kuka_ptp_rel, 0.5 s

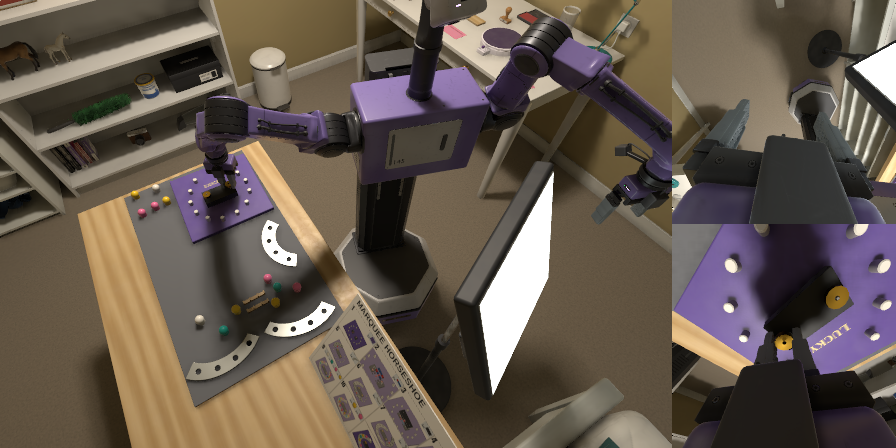R joints 153 49 -107 117 78 -51 -132, -79 -587 69, 0 0 -100, -26 -97 0, 25. L joints 160 -16 -37 105 50 -81 -19, 438 390 306, 0 0 -100, 0 -100 0, 94. Torso joints 738. Base. Camera 834 -356 1060, -56 8 -83, 19 98 -3

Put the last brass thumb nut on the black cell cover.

R: PTP_REL {A1 -1.89, A2 0.77, A3 0.98, A4 -0.15, A5 2.00, A6 -1.00, A7 -0.63}
R: GRIP(0.2)
L: PTP_REL {A1 0.09, A2 -0.04, A3 0.00, A4 -0.03, A5 0.01, A6 -0.13, A7 0.09}
